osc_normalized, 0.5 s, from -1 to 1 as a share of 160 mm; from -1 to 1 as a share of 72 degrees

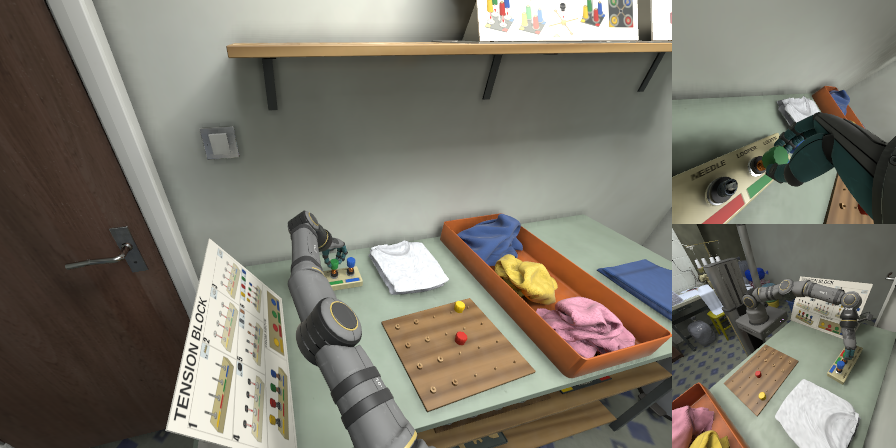R 670 -37 892, 0 0 -100, 36 -93 0, 21, tips 12 22 104, 20 56 105, 5 56 105. Base. Camera 26 135 1483, 80 -22 -56, -27 -96 0

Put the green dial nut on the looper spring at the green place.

[0.002, -0.006, 0.013, -0.003, -0.002, 0.256, 0.38, -0.006, -0.083, 0.016, 0.007, 0.046, 0.008, 0.004, 0.051, 0.013, 0.000, 0.000, 0.000]
